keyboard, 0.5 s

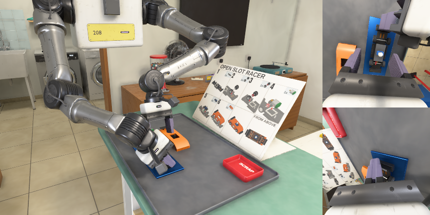R 24 397 570, 59 76 27, -67 65 -35, 0. L -6 341 658, 16 93 -33, -88 -2 -47, 72. Base. Camera 440, 0 36 93, 100 0 0

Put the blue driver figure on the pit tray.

L> a6 s11
